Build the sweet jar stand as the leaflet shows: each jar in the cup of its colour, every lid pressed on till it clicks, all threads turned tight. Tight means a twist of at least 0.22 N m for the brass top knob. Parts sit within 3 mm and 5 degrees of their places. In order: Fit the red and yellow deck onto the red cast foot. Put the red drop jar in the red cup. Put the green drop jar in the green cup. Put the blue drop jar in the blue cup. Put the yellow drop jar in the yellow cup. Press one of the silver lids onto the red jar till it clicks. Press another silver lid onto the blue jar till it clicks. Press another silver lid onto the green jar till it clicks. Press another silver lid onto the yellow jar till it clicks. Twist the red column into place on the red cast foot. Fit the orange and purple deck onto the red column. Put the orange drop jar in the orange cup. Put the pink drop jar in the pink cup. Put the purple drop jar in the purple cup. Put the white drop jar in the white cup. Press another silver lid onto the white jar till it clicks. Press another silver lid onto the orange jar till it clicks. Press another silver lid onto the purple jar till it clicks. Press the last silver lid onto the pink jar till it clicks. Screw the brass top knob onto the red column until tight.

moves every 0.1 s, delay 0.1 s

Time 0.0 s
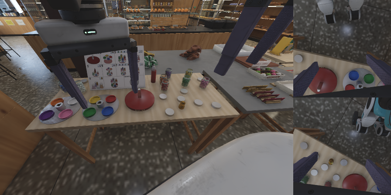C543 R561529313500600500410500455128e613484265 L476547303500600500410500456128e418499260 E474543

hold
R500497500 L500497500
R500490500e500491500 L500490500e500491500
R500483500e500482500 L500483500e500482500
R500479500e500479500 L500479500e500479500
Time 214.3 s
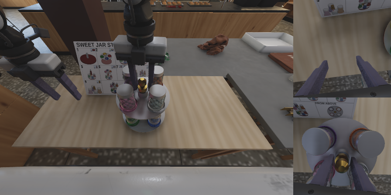C552 R497570317500600500600500499044e564483288 L422579312500600500600500501076e371515257 E500553

R500500501500441500500
R500500500500441501500e508514510
R500500500500442501500
R500500500500442500500
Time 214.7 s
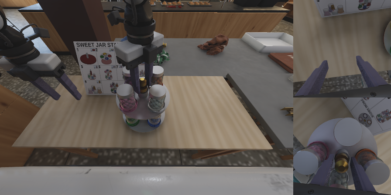C552 R497570317500600500555500584044e568492294 L422579312500600500600500501076e371515257 E500553

R500501500500441500500
R500501500500441500500
R501500499500441500500e502512506
R500500499500442500500
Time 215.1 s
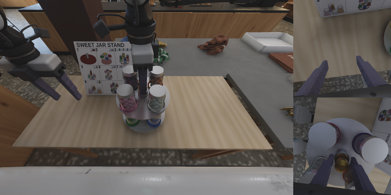C552 R497570317500600500479500598044e570498297 L422579312500600500600500501076e371515257 E500553

R500500500500442500500
R500500500500441499500
R500500500500441500500e500511505
R499501500500441500500
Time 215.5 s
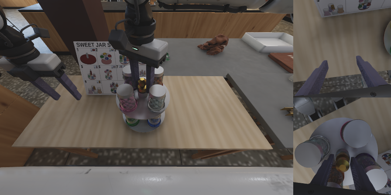C552 R497570317500600500411500545044e571503300 L422579312500600500600500501076e371515257 E500553

R500500500500441500500
R500500500500446500460
R500500500500467500460
R500500500500488500460
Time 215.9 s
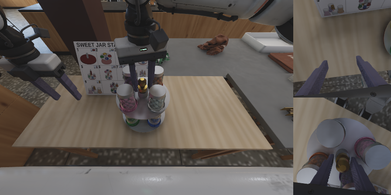C552 R498570317500600500406500466044e571508302 L422579312500600500600500501076e371515257 E500553

R500500500
hold
R501501500500500499466
R501501500500504500500
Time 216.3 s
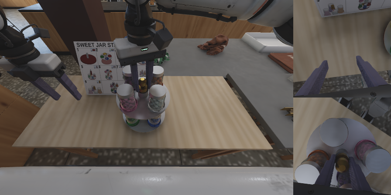C552 R497570317500600500408500461034e571509302 L422579312500600500600500501076e371515257 E500553

R501501500500525500500e500492497
R501501500500548500500
R500501500500557499500
R500501500500559499500
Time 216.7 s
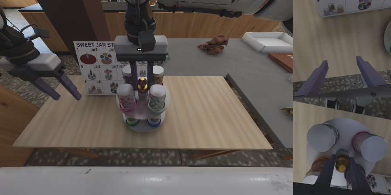C552 R497570317500600500400500509034e571506301 L422579312500600500600500501076e371515257 E500553

R501501500500559500500e499486494
R501501500500559500500
R500501500500559500500
R500501500500559500500
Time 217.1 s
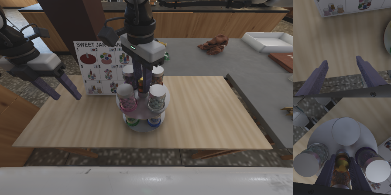C552 R497569317500600500454500589034e570499298 L422579312500600500600500501076e371515257 E500553

R500501500500559500500e497485493
R500501500500559500500
R500501501500559500500
R500501501500558500500e495484491
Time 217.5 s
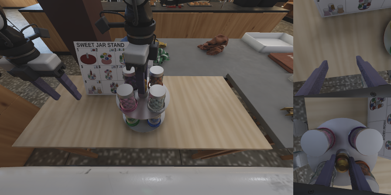C552 R497570317500600500530500595034e569495296 L422579312500600500600500501076e371515257 E500553

R500501501500558500500
R500501501500559500500
R500501501500559500500
R500501501500559500500e491483487
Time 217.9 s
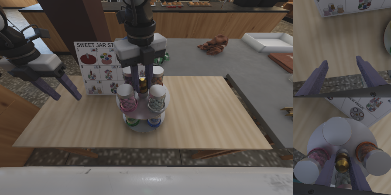C552 R497570317500600500597501526034e566487291 L422579312500600500600500501076e371515257 E500553

R500501501500559499500
R501501500500559499500
R501501500500558499500
R501501500500558499500
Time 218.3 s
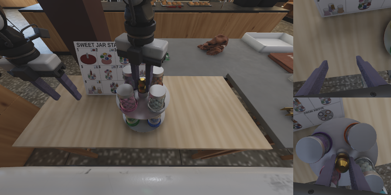C552 R497570317499600500586501450033e563481287 L422579312500600500600500501076e371515257 E500553

R500501500500559499500e482484482
R500501500500555499511
R500501500500534499500
hold
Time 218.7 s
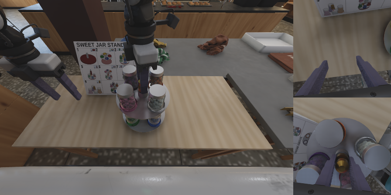C552 R497570317499600500522501402033e557475279 L422579312500600500600500501076e371515257 E500553

hold
hold
R500499500500500500500
hold
